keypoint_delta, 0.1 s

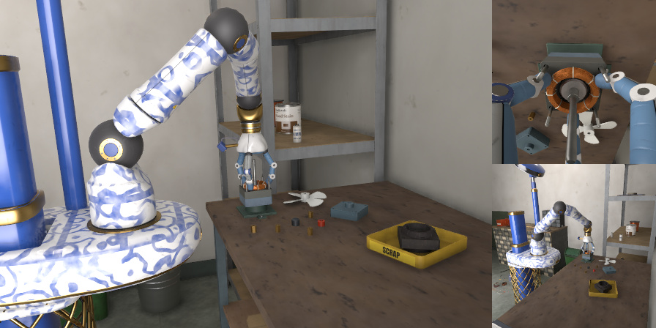R 8 328 1247, 1 100 -2, 26 1 96, 63, tips 0 -40 146, 33 19 146, -36 20 147. Base. Camera 420, -1 21 98, 100 5 0

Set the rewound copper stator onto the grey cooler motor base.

R500500500502501505498501496t500500500m499500500
